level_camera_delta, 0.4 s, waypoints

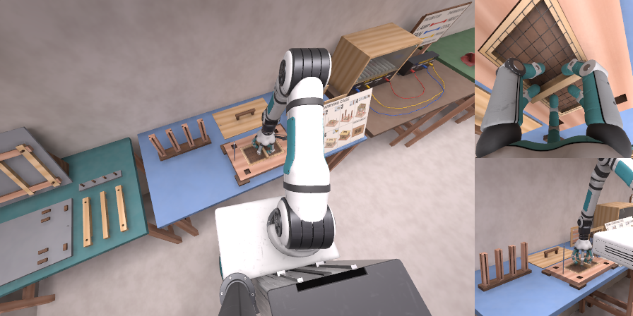R 148 885 576, -2 100 -1, -91 -2 -41, 56, tips 0 -37 147, 33 -11 147, 20 29 147, -21 29 147, -33 -11 147. Base. Camera 937, 0 87 50, 100 0 0

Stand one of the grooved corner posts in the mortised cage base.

R477441516511525503499t500502500i500500499m500500499r500500499l500500499 B500500500
